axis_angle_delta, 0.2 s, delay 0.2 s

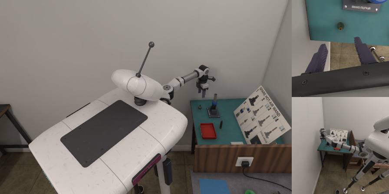R 906 125 161, 0 0 -100, -52 -86 0, 56. Base. Camera -225 -500 1154, 51 60 -62, 70 -71 -11

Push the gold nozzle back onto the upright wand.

position: -0.2 0.2 -8.7; rotation: 0.00 -0.01 1.00 27.7
base: 0.0 0.0 0.0
